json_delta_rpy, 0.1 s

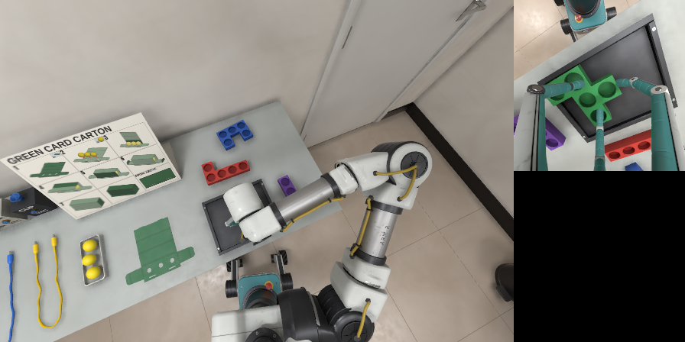R 388 12 859, 1 0 -100, 66 75 0, 68, tips 0 -38 198, 36 22 199, -35 22 199. Base. Camera 272 -11 1641, 36 -4 -93, -11 -99 0

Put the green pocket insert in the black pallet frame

{"arm": {"position": {"x": -0.1, "y": 0.3, "z": -0.5}, "grip": 0.30}}
